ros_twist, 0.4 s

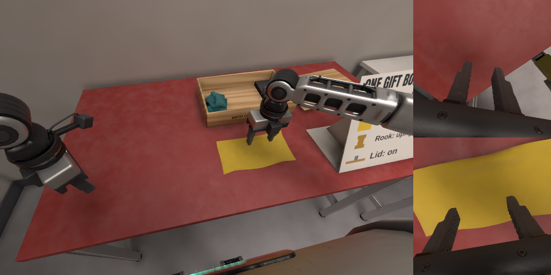R 411 -260 67, 1 0 -100, 1 -100 0, 64. L 329 230 138, 0 0 -100, -81 -59 0, 28. Base. Head -12 52. Camera 113 -16 515, 60 -13 -79, -21 -98 0

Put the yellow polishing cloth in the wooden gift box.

right_twist: {linear: {x: -0.018, y: 0.014, z: -0.113}, angular: {x: 0.00, y: 0.00, z: -0.07}}
right_gripper: {position: 0.064}
left_twist: {linear: {x: 0.000, y: 0.000, z: 0.000}, angular: {x: 0.00, y: 0.00, z: 0.00}}
left_gripper: {position: 0.028}
cmd_vel: {linear: {x: 0.000, y: 0.000}, angular: {z: 0.000}}
head: {pan: 0.00, tilt: 0.00}
